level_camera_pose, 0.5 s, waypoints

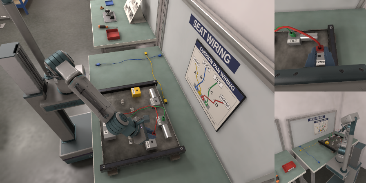R 69 724 335, 67 73 14, 24 -4 -97, 18. Base. Camera 918, 0 77 64, 100 0 0
R517681334567573514524496403018 B500500500

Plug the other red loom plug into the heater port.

R517697335565574515522500402000
